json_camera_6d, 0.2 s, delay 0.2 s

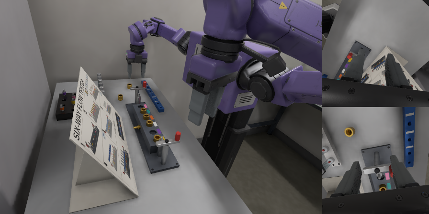R -126 -164 934, -10 85 52, 94 -9 34, 58. L 88 14 382, -10 84 53, -73 30 -62, 41. Base. Camera 534, 10 -84 -53
{"right": {"position": [-0.126, -0.164, 0.934], "rotation": [-0.336, -0.517, 0.787, 0.936, -0.094, 0.338], "gripper": 0.058}, "left": {"position": [0.088, 0.014, 0.382], "rotation": [0.677, 0.449, -0.583, -0.729, 0.297, -0.617], "gripper": 0.041}, "base": [0.000, 0.000, 0.000]}

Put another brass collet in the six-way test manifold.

{"right": {"position": [-0.166, -0.172, 1.051], "rotation": [-0.336, -0.527, 0.781, 0.937, -0.099, 0.336], "gripper": 0.058}, "left": {"position": [0.088, 0.014, 0.382], "rotation": [0.677, 0.448, -0.584, -0.729, 0.297, -0.617], "gripper": 0.041}, "base": [0.000, 0.000, 0.000]}
